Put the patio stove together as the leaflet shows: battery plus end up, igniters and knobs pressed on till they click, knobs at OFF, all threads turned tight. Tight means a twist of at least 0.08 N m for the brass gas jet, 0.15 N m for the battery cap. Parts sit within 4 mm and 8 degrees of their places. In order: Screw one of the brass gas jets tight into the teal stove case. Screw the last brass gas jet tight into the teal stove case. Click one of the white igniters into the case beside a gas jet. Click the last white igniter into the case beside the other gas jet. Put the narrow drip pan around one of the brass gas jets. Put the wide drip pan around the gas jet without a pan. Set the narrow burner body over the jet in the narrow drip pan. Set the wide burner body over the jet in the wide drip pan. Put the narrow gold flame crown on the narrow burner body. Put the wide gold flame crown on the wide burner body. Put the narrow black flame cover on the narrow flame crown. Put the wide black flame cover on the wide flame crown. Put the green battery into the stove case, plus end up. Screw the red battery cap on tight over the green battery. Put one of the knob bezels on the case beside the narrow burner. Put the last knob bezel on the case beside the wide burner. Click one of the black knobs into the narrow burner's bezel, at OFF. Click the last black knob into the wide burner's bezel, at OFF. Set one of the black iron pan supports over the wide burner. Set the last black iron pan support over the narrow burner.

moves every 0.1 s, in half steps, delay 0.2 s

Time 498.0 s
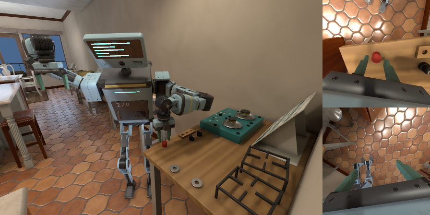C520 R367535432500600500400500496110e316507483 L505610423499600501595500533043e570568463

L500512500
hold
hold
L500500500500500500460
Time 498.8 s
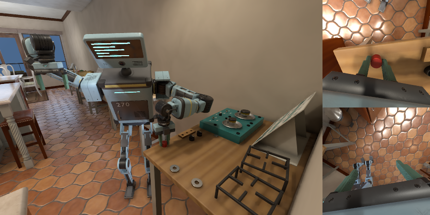C520 R367535432500600500400500496110e316507483 L505616423499600501595500532029e570571464

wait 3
L502480502500494500500
L508458506500488500500e508476504
L525444517500478500500
L545438528498468500500
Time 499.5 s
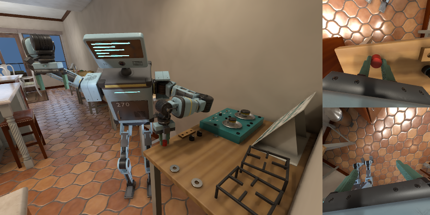C520 R367535432500600500400500496110e316507483 L505613423499600501594500535028e570570463

L566444545500454500500
L581450556500442500500
L593462565500434500500
L595470567500430500500
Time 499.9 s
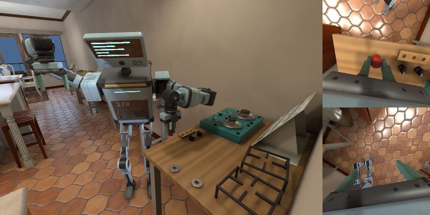C520 R367535432500600500400500496110e316507483 L517601430499600500580501560028e577563472

L597478567502424500500
L597482567502420500500
L597484569500418500500
L599488569500416500500
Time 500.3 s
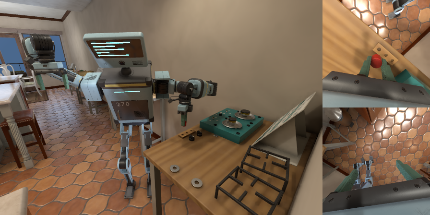C520 R367535432500600500400500496110e316507483 L538595445499600500536501593028e588556497

L599490569500416500500e489466632
L599492569500416500500e478474619
L599494569500416500500e470474611
L599496569500416500500e465472598
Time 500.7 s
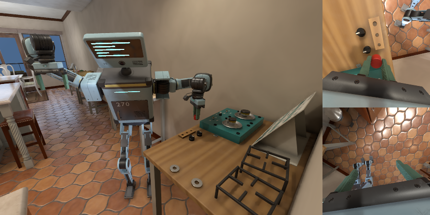C520 R367535432500600500400500496110e316507483 L559593459499600499473500596028e590547527

L599498569500418500500e464478586
L597500569500424500500e464484570
L597500569500430500500e467488556
L595502567502434500500
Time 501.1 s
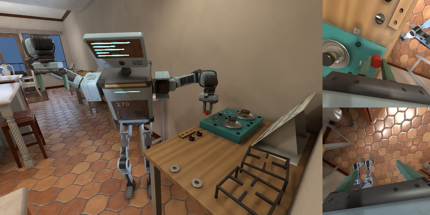C520 R367535432500600500400500496110e316507483 L581592474499600499421500562028e582542550

L587504560502444498500
L575506554500456498500
L562508545500468498500
L550510535500476500500e493504512
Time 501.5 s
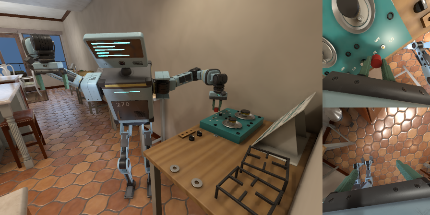C520 R367535432500600500400500496110e316507483 L599592486498600499403499524028e576539560

L535514524500484500500e498508506
L521516513500492498500
L510510506502496498500
L502504502
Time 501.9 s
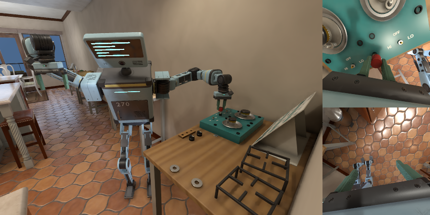C520 R367535432500600500400500496110e316507483 L610595494499600498400499504028e574539563

L498502500500500500500
hold
hold
hold
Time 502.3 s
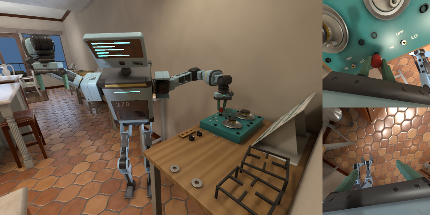C520 R367535432500600500400500496110e316507483 L611596495499600499400499502028e574539563

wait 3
L500508500
L500516498
L500520498
L500520500
L500516500
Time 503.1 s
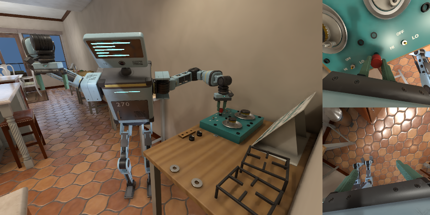C520 R367535432500600500400500496110e316507483 L611598495499600499400499502028e575539563

L500512500
hold
hold
hold
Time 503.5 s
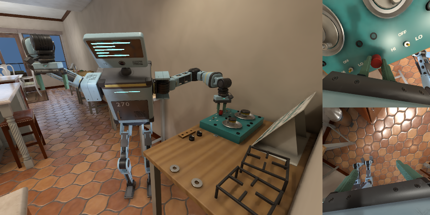C520 R367535432500600500400500496110e316507483 L611602494499600499400499502028e575539563

L500504500
L500506500500508500500
L500506500500546502500e502510500
L500504500500588500500
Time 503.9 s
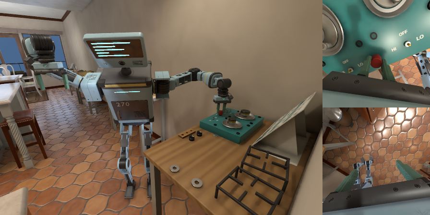C520 R367535432500600500400500496110e316507483 L611602495499600499400499503028e575539563

L500504500500608500500e500514504
L500504500500610502500
L500504500500610502500
L500504500500612500500e500510502
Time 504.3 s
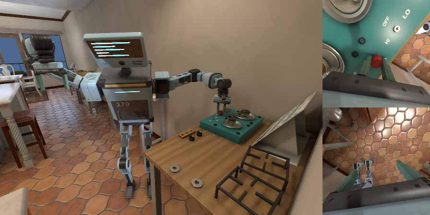C520 R367535432500600500400500496110e316507483 L611602495499600499421500562028e575541563

L500504500500612500500
L500504500500612502500e502512500
L500504500500612500500
L500504500500610500500e500510502
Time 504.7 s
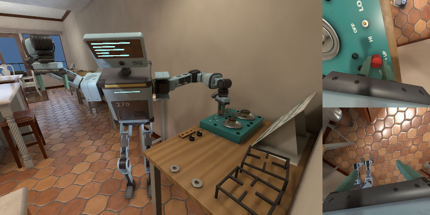C520 R367535432500600500400500496110e316507483 L611602494499600499493501600028e575543563

L500504500500610500500
L500504502500612500500e500510502
L500504502500612500500
L500504502500612500500e500510502
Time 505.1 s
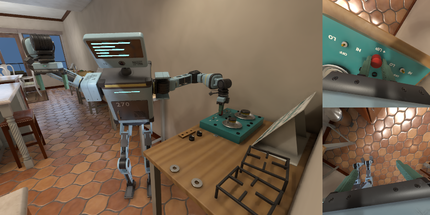C520 R367535432500600500400500496110e316507483 L611603494499600499569502573028e575545563

L500504500500610500500
L500504500500610500500
L500504502500612500500e500506500
L500504502500612500500
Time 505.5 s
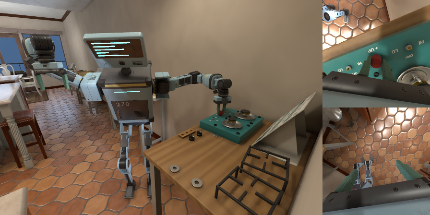C520 R367535432500600500400500496110e316507483 L611603494499600499600501498028e576546563

L500504500500610500500e500510502
L500504500500610500500
L500504500500612500500e500504500
L500504500500612500500
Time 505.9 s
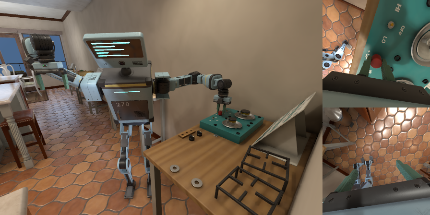C520 R367535432500600500400500496110e316507483 L611603494499600500573500432028e576547563

L500504500500612500500e500506500
L500504500498612500500
L500504500498610500500e500508500
L500504500500606500500
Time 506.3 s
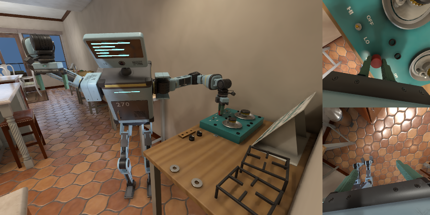C520 R367535432500600500400500496110e316507483 L611603494499600500488499401028e576548563

L500504500500588500500e500510502
L500504500500564500500
L500504500500536500500
hold
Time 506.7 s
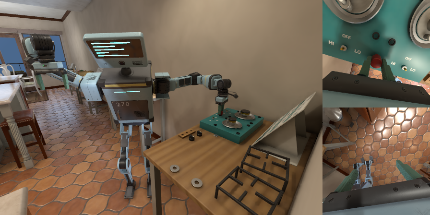C520 R367535432500600500400500496110e316507483 L611603494500600499427499432028e575549563

hold
L500504500500500500513
hold
hold
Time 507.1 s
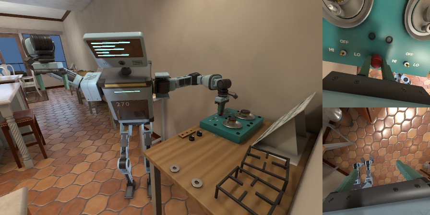C520 R367535432500600500400500496110e316507483 L611603494500600499420499440028e576549563

hold
L500500500500492500500
L500498500500452500500
L500498500500408502500e500500500
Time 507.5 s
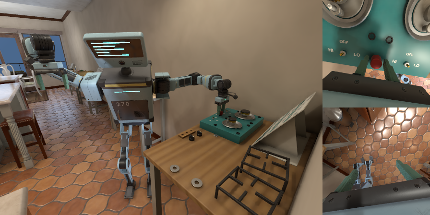C520 R367535432500600500400500496110e316507483 L611603494500600499421499439041e575549564

L500498500500388502500
L500498500500384500500
L500496500500384498500e500494498
L500498500500386500500
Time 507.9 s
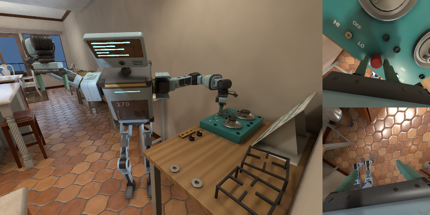C520 R367535432500600500400500496110e316507483 L611603494499600499476499403041e576549563

L500498500500386500500e500500500
L500498500500384500500
L500500500500384500500
L500500500500384500500e500498500
